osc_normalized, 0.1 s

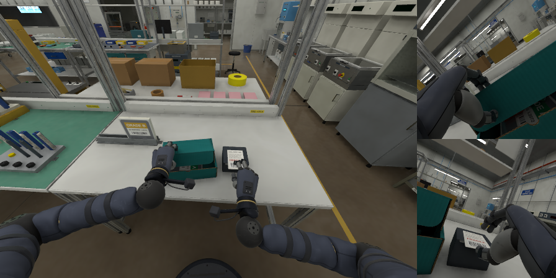R 455 -129 118, 82 4 -58, 56 -29 77, 35, tips 15 22 124, 24 72 125, 6 72 125, -10 40 66, -21 39 60. L 515 122 144, 62 -3 -78, -78 -1 -62, 45, tips 14 -16 124, 23 -76 125, 6 -76 125, -10 -42 60, -21 -41 54. Base. Camera 132 -4 594, 73 -3 -68, -5 -100 0

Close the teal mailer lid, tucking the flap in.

[0.010, -0.025, -0.046, -0.108, -0.003, 0.020, 0.28, 0.000, 0.000, 0.000, 0.000, 0.000, 0.000, 0.000, 0.000, 0.000, 0.000, 0.000, 0.000, 0.000, 0.000, 0.000, -0.008, 0.000, -0.034, -0.003, -0.052, -0.001, 0.38, 0.000, 0.000, 0.000, 0.000, 0.000, 0.000, 0.000, 0.000, 0.000, 0.000, 0.000, 0.000, 0.000, 0.000, 0.000, 0.000, 0.000, 0.000]
